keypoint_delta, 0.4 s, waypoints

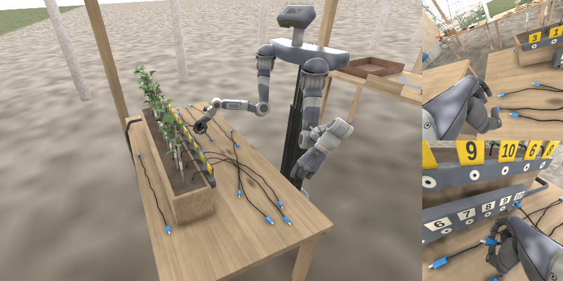R -110 798 1302, -5 89 -46, -88 17 43, 2, tips 17 34 107, 24 57 107, 7 44 63, -10 42 57, -22 42 51. L 319 634 699, -20 95 22, 73 0 68, 16, tips 17 -25 107, 17 -68 107, 7 -44 74, -10 -40 66, -21 -39 59. Base. Camera 854, -3 55 84, 100 5 0

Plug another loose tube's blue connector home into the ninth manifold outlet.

R495503532476500501490500505t503513492i497490494m500500500r499501499l500500500 L500500500496499498503499503t499499500i500500500m500500500r500500499l500500500 B500500500
